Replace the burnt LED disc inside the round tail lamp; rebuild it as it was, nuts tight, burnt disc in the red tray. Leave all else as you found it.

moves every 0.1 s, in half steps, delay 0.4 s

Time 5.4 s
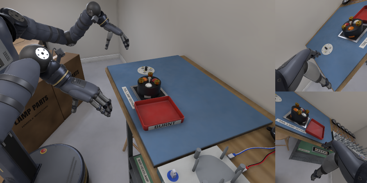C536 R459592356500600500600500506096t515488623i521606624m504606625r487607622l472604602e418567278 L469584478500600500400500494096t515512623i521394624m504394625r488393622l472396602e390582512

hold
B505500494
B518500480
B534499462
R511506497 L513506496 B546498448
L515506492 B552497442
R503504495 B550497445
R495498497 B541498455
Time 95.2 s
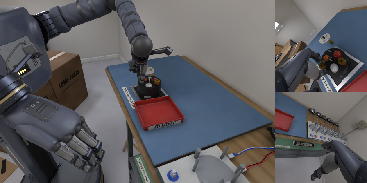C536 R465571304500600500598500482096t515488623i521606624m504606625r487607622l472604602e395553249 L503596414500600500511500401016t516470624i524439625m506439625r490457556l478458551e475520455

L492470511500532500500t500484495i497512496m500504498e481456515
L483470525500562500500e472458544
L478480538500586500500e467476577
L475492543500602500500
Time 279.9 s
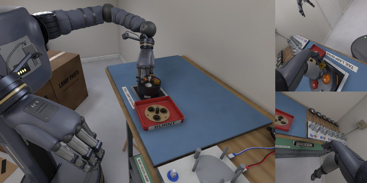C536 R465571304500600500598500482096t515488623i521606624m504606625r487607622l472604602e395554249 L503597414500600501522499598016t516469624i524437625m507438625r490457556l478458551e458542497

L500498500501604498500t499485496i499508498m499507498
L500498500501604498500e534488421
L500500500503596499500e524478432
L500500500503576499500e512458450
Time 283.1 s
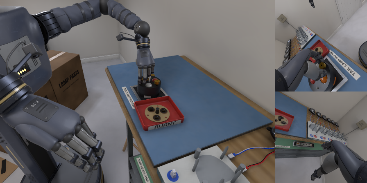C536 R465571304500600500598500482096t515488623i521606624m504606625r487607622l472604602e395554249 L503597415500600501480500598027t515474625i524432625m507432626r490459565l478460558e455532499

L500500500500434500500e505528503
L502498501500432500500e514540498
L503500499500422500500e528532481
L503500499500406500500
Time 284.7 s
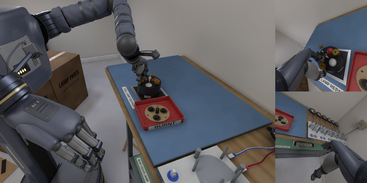C536 R465571304500600500598500482096t515488623i521606624m504606625r487607622l472604602e395553249 L503597414500600500470500405027t515474625i524432625m506432625r490460566l479461560e474524464

L500498500500496500500
hold
L499500502
Lt500494500i500504500m500505500
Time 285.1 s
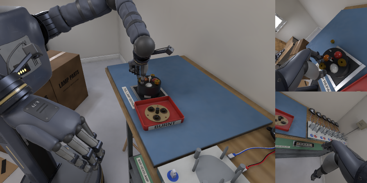C536 R465571304500600500598500482096t515488623i521606624m504606625r487607622l472604602e395553249 L503597414500600500520500402027t515474625i524432625m507432625r490460566l479461560e475519454

L500500500500502500500
Lt500494500i500504500m500505500
L500500500500502500500t500500499i500505500m500505500
L499500502500502500500m500500499
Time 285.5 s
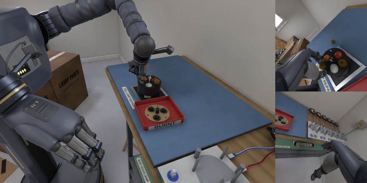C536 R465571304500600500598500482096t515488623i521606624m504606625r487607622l472604602e395554249 L503597414500600500520500402027t515474625i524432625m507432625r490460566l479461560e475519454

L499500502500502500500t500494499i499501500m499502499
L500500500500510500500t501486497i499502499m499504498r500499498l500499498
L501500498500524500500t501483496i499503498m499506498r500500497l501500497
L499500502500550500500t501485496i499504498m500506498l501500497
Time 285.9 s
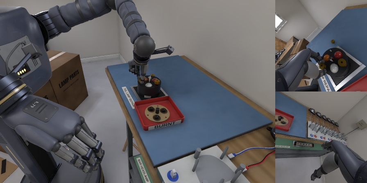C536 R465571304500600500598500482096t515488623i521606624m504606625r487607622l472604602e395554249 L503597414500600500518500402020t515471625i524437626m507437626r490460566l479461560e475519454

L498500504500582500500t500487496i499505498r500500497l501499497e487480529
L498500504500602500500r500500497l501500497
L499500502500608500500t500485496i499506499m500507498r500500497l500500498e475478557
L499500502498608499500t500483495m500508497r499500497l500500498
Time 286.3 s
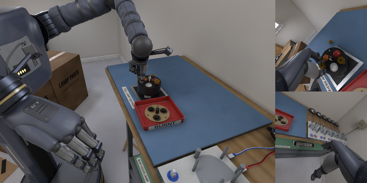C536 R465571304500600500598500482096t515488623i521606624m504606625r487607622l472604602e395554249 L503597414500600500505500400017t516469625i524436625m506437625r491460564l479461557e475519454

L499500502498608499500t500482494i499508498r499500497l500500498
L499500502500608500500m500509496r500499497l500499498e463524602
L499500502500608500500r500499498e454542609
L499500502498608499500l500499499e445552609
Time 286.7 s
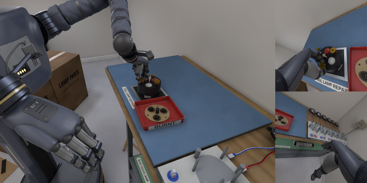C536 R465571304500600500598500482096t515488623i521606624m504606625r487607622l472604602e395554249 L503597414500600500436500423017t516469625i523437625m506437625r491460560l479461554e471515463

L500500500498606499500
L500500500498598499500t499483494r500499499l500499499
L500500500498584499500
L500500500499574502500e474502525
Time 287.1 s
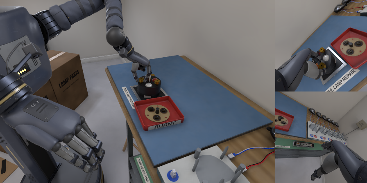C536 R465571304500600500598500482096t515488623i521606624m504606625r487607622l472604602e395553249 L503597414499600501400499492017t516469624i524437625m507437625r490459557l479460552e463518483

L500500500499568502500t499485495i499506498r499498499
L502498501500566500500t500487496i499505498m499508497e494520512
L502498501498564499500t500488497i500504499e500540513
L502500501498566499500e507554508
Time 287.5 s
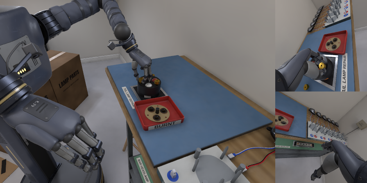C536 R465571304500600500598500482096t515488623i521606624m504606625r487607622l472604602e395553249 L503597414500600501418500557017t515469624i524437625m507437625r490459556l478459551e453525499

L502498501501572498500t499486496e517564498
L500498500501580498500t499484495i499506498e524566488
L500500500500588500500i499507498m500509497
L500500500500598500500t500483495m500509496
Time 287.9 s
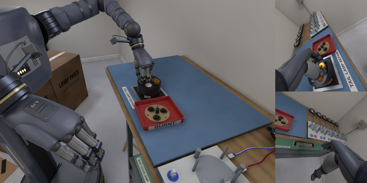C536 R465571304500600500598500482096t515488623i521606624m504606625r487607622l472604602e395554249 L503597414500600500453500588017t515469625i524437625m506437625r490457556l478458551e451529501

L501500498500606500500m500510496
L501500498500608500500i498507498
L500500500500610500500e558506415
L500500500500610500500e553490411
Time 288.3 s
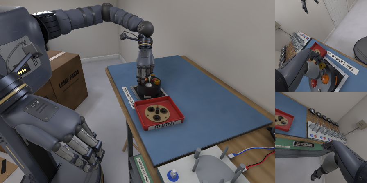C536 R465571304500600500598500482096t515488623i521606624m504606625r487607622l472604602e395553249 L503597415500600501512499599017t515469624i524437625m506437625r490457556l478458551e457541498

L498500499501610498500
L498500499501608498500e535486419
L500500500503600499500e526474428
L500500500503580499500e514458447
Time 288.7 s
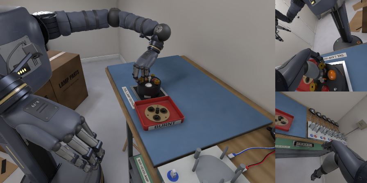C536 R465571304500600500598500482096t515488623i521606624m504606625r487607622l472604602e395553249 L503597414500600500580500560017t515469625i524437625m506437625r490457556l478458551e469545483

L500500500501554498500e507458465
L499500502501526498500
hold
Lt499484495i499505498m499508496
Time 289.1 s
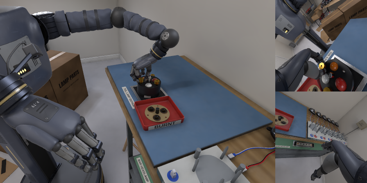C536 R465571304500600500598500482096t515488623i521606624m504606625r487607622l472604602e395554249 L503597414500600499599500490017t515469625i523438625m506437625r490457556l478458551e476541466

Lt499485495
Lt500491498i500503499m500505498
Lt500499500i500501500m501501500
L500498500500492500500t500501500i500499500m501499500
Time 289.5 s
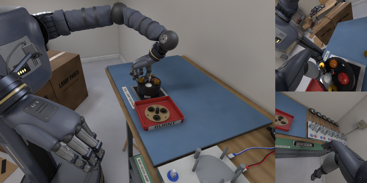C536 R465571304500600500598500482096t515488623i521606624m504606625r487607622l472604602e395554249 L503597414500600499596500473017t515469625i523438625m506437625r490457556l478458551e477536462

L500500500500478500500t500502500i500497500m500498500
L500500500500456500500t500503500i500496500m500497500
L499500502500424500500t500504500i500496500m500496500e485502546
L501500503500402500500i500499500
L501498503500392500500m500499500r500501504l500501503
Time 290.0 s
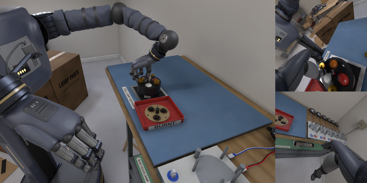C536 R465571304500600500598500482096t515488623i521606624m504606625r487607622l472604602e395554249 L503597414500600500597500477020t515471625i524436625m507436625r490457556l478458551e477536462

L499500502500390500500i500500501e457500586
L497500501498390499500r500502507l501502506
L497498501498392499500i500499500e442486585
L499496502498392499500t500499500r500499503l500500503
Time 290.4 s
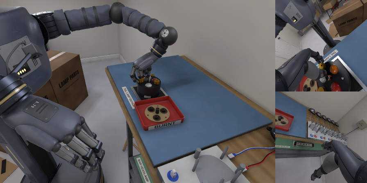C536 R465571304500600500598500482096t515488623i521606624m504606625r487607622l472604602e395553249 L504597414501600501594499535028t515475625i524433625m506432625r490457556l478458551e474537471

L498498499498396499500r500500502l500500502
L498498499498408499500r500500502e449474550
L498500499498418499500
L498500499500424500500r500501501l501500501e471458517
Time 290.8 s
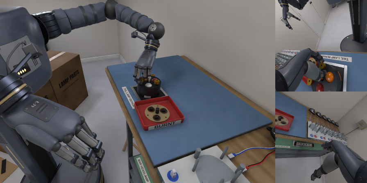C536 R465571304500600500598500482096t515488623i521606624m504606625r487607622l472604602e395554249 L503597415500600501540499592028t515475625i524432626m506432625r490459563l479461557e464536489

L498500499499432502500r500501501
L498498499499436502500e487472504
L498500499500436500500e495500504
L500500500500434500500e502522505
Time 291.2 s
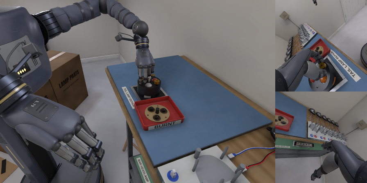C536 R465571304500600500598500482096t515488623i521606624m504606625r487607622l472604602e395553249 L503597414500600501474499597027t515474625i524432625m506432625r490459565l478461559e454531499

L500500500500430500500e511536501
L502500501500424500500
L503500499500414500500
L502498496500406500500
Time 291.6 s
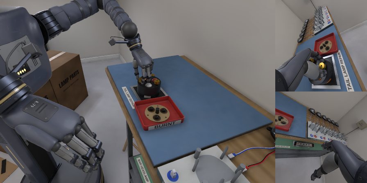C536 R465571304500600500598500482096t515488623i521606624m504606625r487607622l472604602e395554249 L503597414500600501433499574027t515474625i524432625m506432625r490460566l479461559e451526501

L502498496500398500500
L503500499503392499500
L501504503502390501500e561490405
L501506503501390503500m499498500
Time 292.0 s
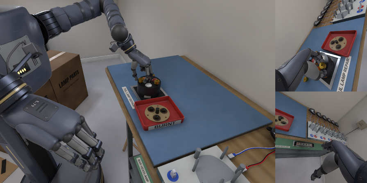C536 R465571304500600500598500482096t515488623i521606624m504606625r487607622l472604602e395553249 L503597414499600500403499524027t515474625i524432625m506432625r490460566l479461559e455531498

L502502501501390503500e543494409
L498500499501390503500e530468407
L498500499502390501500e518452413
L501498498502392501500e510454420
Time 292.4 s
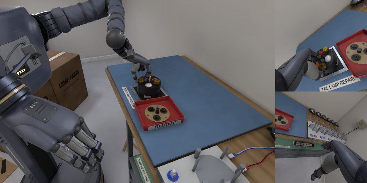C536 R465571304500600500598500482096t515488623i521606624m504606625r487607622l472604602e395553249 L503597414500600499414500448027t515474625i524432625m506433625r490460566l479461560e468529481

L502498501502408501500e505466439
L502498501500430500500
L500500500500460500500
hold
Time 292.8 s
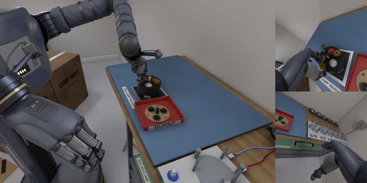C536 R465571304500600500598500482096t515488623i521606624m504606625r487607622l472604602e395554249 L503597414500600500479500402027t515474625i524432625m506432625r490460566l479461560e474524462

hold
hold
hold
Lt500495499i500502500m500502500
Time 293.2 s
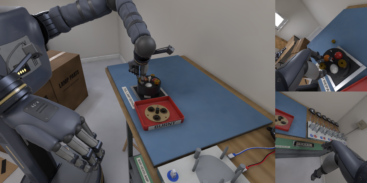C536 R465571304500600500598500482096t515488623i521606624m504606625r487607622l472604602e395554249 L503597414500600500522500402027t515474625i524432625m506432625r490460566l479461560e476520454

L501500503t500493499i500505500m500504500
L501500503500502500500m500504500
Lt500501500i500505500m500504500
L500500500500502500500i500503500m500504500
L500500500498504499500i500500499m500504500
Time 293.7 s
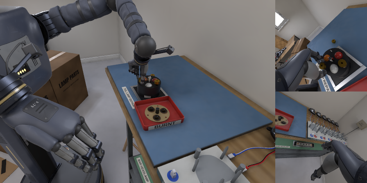C536 R465571304500600500598500482096t515488623i521606624m504606625r487607622l472604602e395554249 L503597414500600500522500402026t515473625i524432625m506432625r490460566l479461560e476521454

L500500500498518499500t501498500i500502500m501500500
L498500499500536500500t501492498i499505499m500502499r500500499l500500499e495486506
L498500499500566500500t501487496i499508498m500505497r500500497l500500497
L500500500500592500500t500490497i499506498m500504498l501500497e483476532
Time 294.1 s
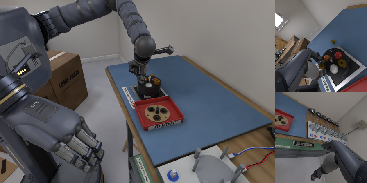C536 R465571304500600500598500482096t515488623i521606624m504606625r487607622l472604602e395554249 L503597414500600500521500402020t514472624i524437626m506437625r490460566l479461560e476521454

L500498500500604500500t500489497i499507498m500505498r500500497
L499498502500608500500t500488497i499507498r500500497l501499498e473480560
L500498500500608500500t500486496i498508497m500506498l500500498
L498498499500608500500t500484495i498509497r500500497l500500498
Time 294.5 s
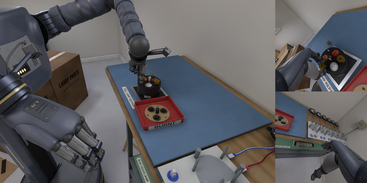C536 R465571304500600500598500482096t515488623i521606624m504606625r487607622l472604602e395553249 L503597414500600500493500400017t516470624i524438626m506438625r490460565l479461558e474518456

L497498501498608499500l500500498e457528604
L499498502498608499500m500507497r500499497l500499498
L499498502498606499500l500499498e445554606
L499498502500602500500
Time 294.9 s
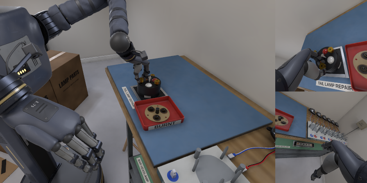C536 R465571304500600500598500482096t515488623i521606624m504606625r487607622l472604602e395554249 L503597414499600500424500435016t515470624i524438625m506438625r490460561l479460555e469514469

L499498502500590500500r500499498l500499498
L499498502498578499500
L499498502497572501500e475502523
L499498502499570502500t500486496r500498499
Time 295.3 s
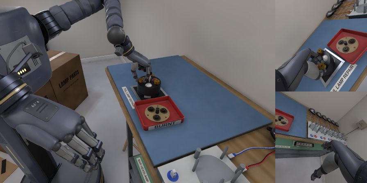C536 R465571304500600500598500482096t515488623i521606624m504606625r487607622l472604602e395553249 L503597414499600500400499509016t516469624i524438625m506438625r490459558l478460553e459522491

L502498501499566502500e497522510
L502498501499564502500e503546511
L502498501500570500500e511560506
L502498501498578499500e523568491
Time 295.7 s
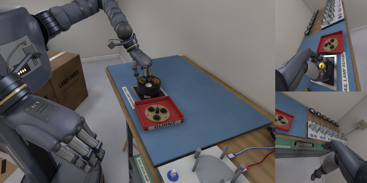C536 R465571304500600500598500482096t515488623i521606624m504606625r487607622l472604602e395554249 L503597414500600501424500565016t515469624i524438625m506438625r490459556l478459551e451526500

L502498501499584502500e531564480
L501498503500594500500
L500500500500604500500
L500500500500608500500
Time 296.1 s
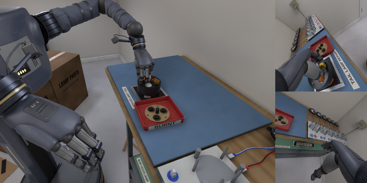C536 R465571304500600500598500482096t515488623i521606624m504606625r487607622l472604602e395554249 L503597414500600501465499594016t515469624i524438625m506438625r490457556l478459551e452534501

L500500500500608500500e558504420
L500498500500608500500
Re500500500 L500498500502610501500e549486410
L500500500503610499500
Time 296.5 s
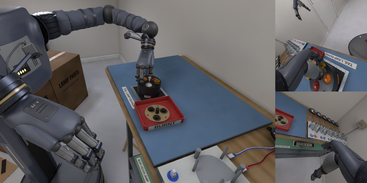C536 R465571304500600500598500482096t515488623i521606624m504606625r487607622l472604602e395554249 L503597414501600500532500595016t515469624i524438625m506438625r490457556l478459551e461544494

L500498500501604498500e530478425
L500498500500584500500e519466442
L500498500500560500500e511458458
L499498502500532500500
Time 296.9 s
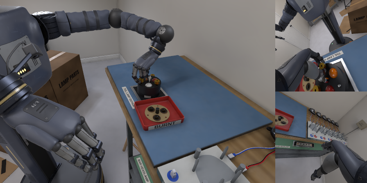C536 R465571304500600500598500482096t515488623i521606624m504606625r487607622l472604602e395554249 L503597414500600499590500543016t515469624i524438625m506438625r490457556l478459551e472544476

L499498502500512500500
hold
hold
hold
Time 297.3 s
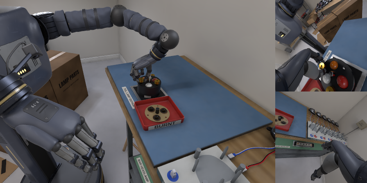C536 R465571304500600500598500482096t515488623i521606624m504606625r487607622l472604602e395554249 L503597414500600499598500482016t515469624i524438625m506438625r490457556l478459551e477538463

hold
L500498500t499486496i498510497m500506498
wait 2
Lt500493498i499505499m500503499
L500496500501496498500t501500500i500499500m500501500
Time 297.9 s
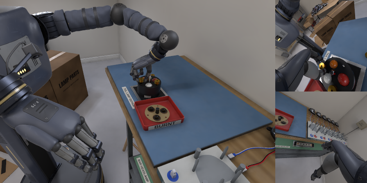C536 R465571304500600500598500482096t515488623i521606624m504606625r487607622l472604602e395554249 L503597414500600499597500476016t515469624i524438625m506438625r490457556l478459551e477537462

L500496500501482498500t501501500i500498500m500499500
L500498500500464500500t500502500i500497500m500497500
L499500502499434502500t500504499i500497499m500496499e487500538
L499500502500406500500t500503500
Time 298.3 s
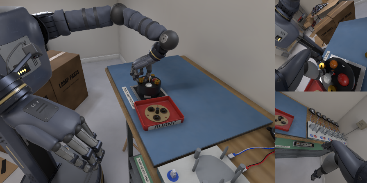C536 R465571304500600500598500482096t515488623i521606624m504606625r487607622l472604602e395554249 L503597414500600499597500476017t514469624i524438626m506438625r490457556l478459551e477537462

L499498502500394500500i500498500
L499500502499392502500r500502504l500501504e458498584
L499500502499390502500l500501503
L497498501498390499500m500499500r500502507l501502505
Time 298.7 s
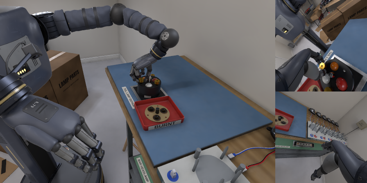C536 R465571304500600500598500482096t515488623i521606624m504606625r487607622l472604602e395554249 L503597414500600500600500504023t514472624i524434626m506435625r490457556l478459551e476537467

L497498501498390499500t501500500l500500503e436486584
L497500501498392499500l500500503
L498500499498402499500r500500502l500500503e449474550
L498500499498414499500r500500503l501501503
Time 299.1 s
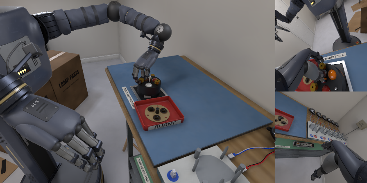C536 R465571304500600500598500482096t515488623i521606624m504606625r487607622l472604602e395554249 L503597414500600501567499574027t514474624i524432626m506433625r490459559l478459553e468537483

L498498499500422500500e470460518
L498500499500428500500
L498500499500434500500
L496500498499436502500e496498503
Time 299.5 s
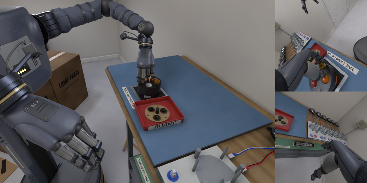C536 R465571304500600500598500482096t515488623i521606624m504606625r487607622l472604602e395553249 L503597415500600501495499600027t515474624i524432626m506432625r490460564l478460557e456533498

L499500497500432500500e504526505
L502500501500426500500e512538499
L502498501500422500500e524536485
L503498499500412500500
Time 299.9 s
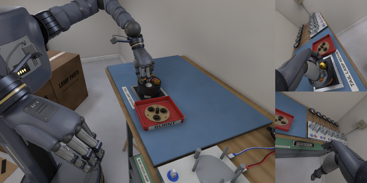C536 R465571304500600500598500482096t515488623i521606624m504606625r487607622l472604602e395554249 L503597415500600501445499583027t515474624i524432626m506432625r490460566l479461559e451526500

L502500496500402500500
L501500498500396500500
L501500498502392501500
L501504503502388501500m500499501e562482399
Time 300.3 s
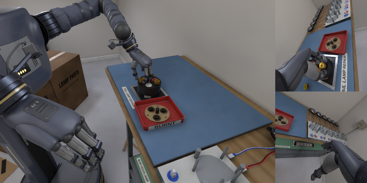C536 R465571304500600500598500482096t515488623i521606624m504606625r487607622l472604602e395554249 L503597415499600500410499544027t515474624i524432626m506432625r490460566l479461559e453532500

L502504501502388501500m500499501
L502500501502390501500e538468405
L498502499501390503500e526454407
L500498500501390503500e516448409
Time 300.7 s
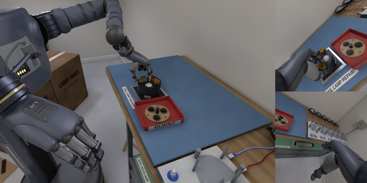C536 R465571304500600500598500482096t515488623i521606624m504606625r487607622l472604602e395554249 L503596414500600499404500471027t515474624i524432626m506433624r490460566l479461559e465532486

L500498500501392503500e508458423
L502498501502410501500e505476446
L500500500502434501500e499470454
L500500500500458500500e489452456
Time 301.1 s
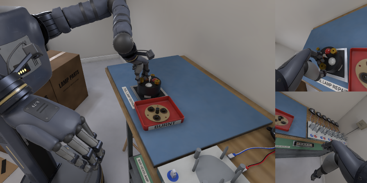C536 R465571304500600500598500482096t515488623i521606624m504606625r487607622l472604602e395554249 L503597414500600499455500410027t515474624i524432626m506432625r490460566l479461559e474525466

hold
L498498499500496500500
hold
hold
